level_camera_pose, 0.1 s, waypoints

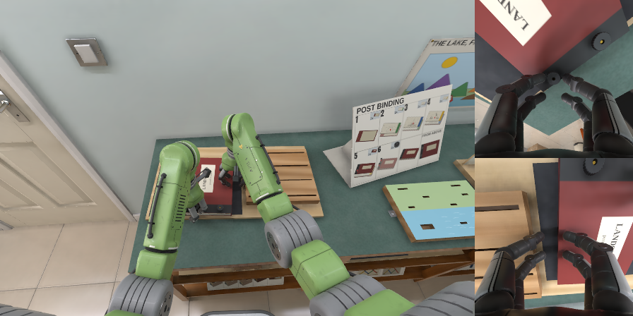R -8 680 455, -4 100 0, -100 -4 0, 28, tips 18 -22 147, 18 22 146, -18 22 147, -18 -22 146. L -149 678 335, -4 100 -5, 74 0 -67, 26, tips 19 21 147, 18 -21 146, -18 -21 147, -18 21 146. Base. Camera 731, 0 77 63, 100 0 0
R498670364496600500400496500028t500500500i500500500m500500500r500500500 L463669334496600495574500433026t500500500i500500500m500500500r500500500 B500500500

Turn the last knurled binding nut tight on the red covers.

R498671364496600500400496500029t500501500i500500501m500501501r500501500 L463669334496600495573500432004t500493500i500507501m500506500r500494500
